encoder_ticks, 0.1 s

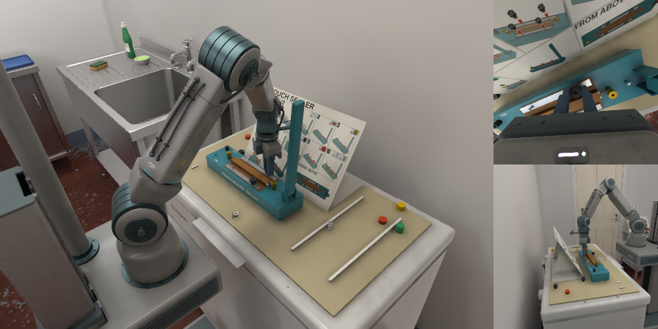R joints 21 35 41 114 -33 43 -121, 511 89 93, 0 0 -100, -34 -94 0, 22. Torso joints 552. Base. Camera -73 -601 764, 48 66 -58, 78 -62 -6
2289,2445,2513,3340,1676,2542,672,22,552,0,0,2048

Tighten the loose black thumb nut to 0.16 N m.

2236,2421,2441,3341,1737,2521,910,14,552,0,0,2048
